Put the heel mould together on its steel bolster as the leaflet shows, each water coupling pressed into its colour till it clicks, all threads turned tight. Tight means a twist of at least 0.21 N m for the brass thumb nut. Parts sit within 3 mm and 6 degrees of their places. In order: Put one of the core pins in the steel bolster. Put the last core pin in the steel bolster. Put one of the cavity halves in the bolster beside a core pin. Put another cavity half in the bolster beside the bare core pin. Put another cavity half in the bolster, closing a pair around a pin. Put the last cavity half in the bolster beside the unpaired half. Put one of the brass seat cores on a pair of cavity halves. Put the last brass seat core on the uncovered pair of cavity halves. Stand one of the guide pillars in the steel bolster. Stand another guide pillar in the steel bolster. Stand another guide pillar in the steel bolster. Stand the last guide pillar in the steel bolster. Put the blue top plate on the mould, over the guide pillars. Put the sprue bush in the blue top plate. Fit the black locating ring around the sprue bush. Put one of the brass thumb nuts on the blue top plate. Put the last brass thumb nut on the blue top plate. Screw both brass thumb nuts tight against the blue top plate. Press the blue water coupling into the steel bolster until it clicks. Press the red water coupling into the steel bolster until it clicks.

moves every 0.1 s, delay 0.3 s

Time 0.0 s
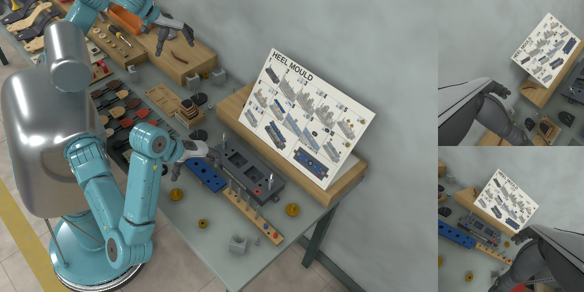C551 R482717402500600500589500545096t515488623i521606624m504606625e443726351 L463701512500600500411500455096t515512623i521394624m504394625e396677555

hold
L501503501
L503514502501501500500
L506531504501503501500e509517513
L507549505502505501500e514527520
L506561504501506500500e516537525
L500564501500508500500e514540525
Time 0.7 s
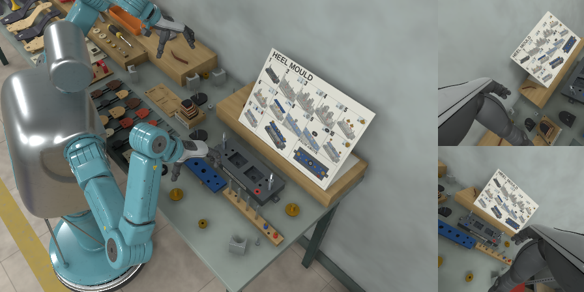C551 R482717402500600500589499545096t515488623i521606624m504606625e443726351 L464705513500600501410500456096t515512623i521394624m504394625e397678556

L495559497499509500500e511538521
L493547495498507500500e507532517
L493530495498505500500e504521510
L496513497e502511505
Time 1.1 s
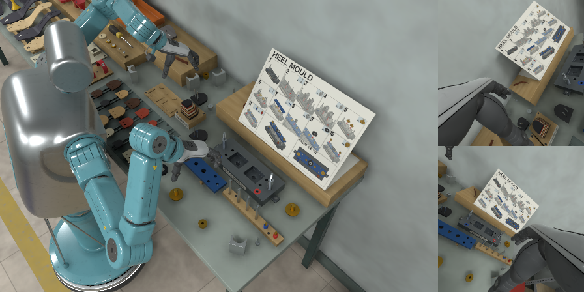C551 R482717402500600500589500545096t515488623i521606624m504606625e443726351 L465730514499600502406500465096t515512623i521394624m504394625e403692565

hold
L500500500
L500500500500500500500
hold
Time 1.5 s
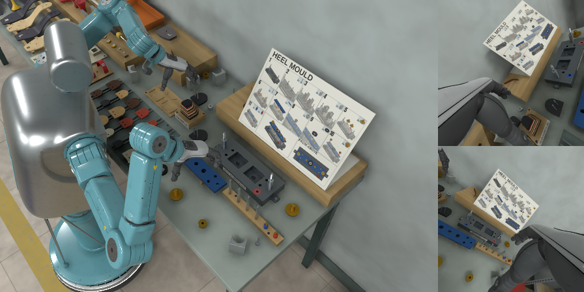C551 R482717402500600500589500545096t515488623i521606624m504606625e443726351 L463741512500600500404500471096t515512623i521394624m504394625e405701570

L500500500
R500501501500499500500
R501503502501498501500
R502504503502497501500
R502505504502496501500
R502506506502494502500
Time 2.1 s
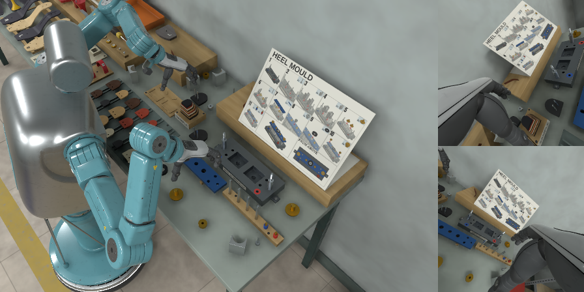C551 R482717403500600501589500546096t515488623i521606624m504606625e443726351 L463741512500600500404500471096t515512623i521394624m504394625e405702570

R503508508503493502500
R504509510503491502500
R504509513503490502500
R503508517504489502500
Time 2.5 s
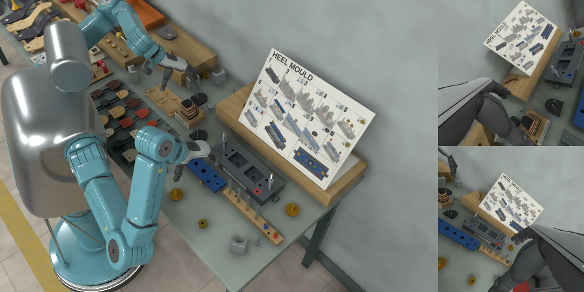C551 R483719405498600504585500552096t515488623i521606624m504606625e443728352 L463741512500600500404500471096t515512623i521394624m504394625e405702570

R503508520504488501500
R503507522504486501500
R502506525504485501500
R501505528503484500500e501487501
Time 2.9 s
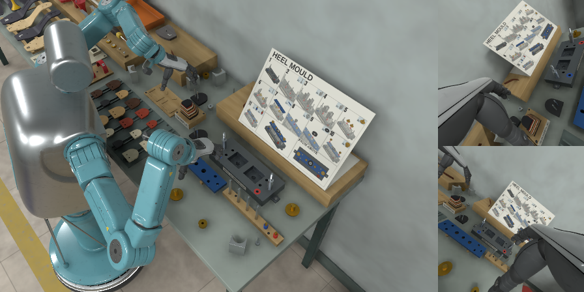C551 R484723411494599508576499565096t515488623i521606624m504606625e444730352 L463741512500600500404500471096t515512623i521394624m504394625e405702570

R500503530503484499500e533518523
R499501531502484499500e552537540
R497499542502479498500e558531547
R495496558499473496500e559513550
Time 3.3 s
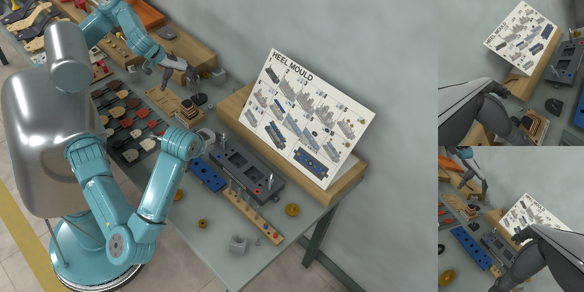C551 R485726422491599510561497579096t515488623i521606624m504606625e444726352 L463741512500600500404500471096t515512623i521394624m504394625e405702570

R492493567496470493500e554495549
R489490564495471492500e544483543
R488491553495475492500e531477533
R490495536496482494500e516479519
